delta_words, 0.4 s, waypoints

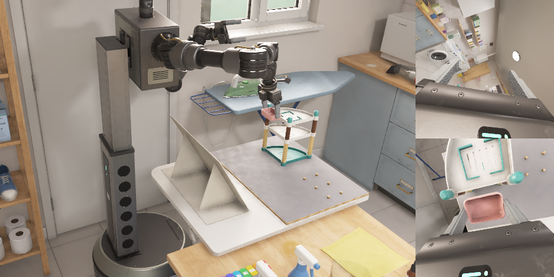R 313 853 1804, 19 98 11, 50 0 -87, 79. L 188 611 2191, 95 -20 -22, -28 -84 -46, 110. Base. Camera 2010, 2 48 87, 100 -4 0

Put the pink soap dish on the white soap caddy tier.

R right 57 up 22 away 33 tipaway 0 close 10 L down 1 away 1 B500500500
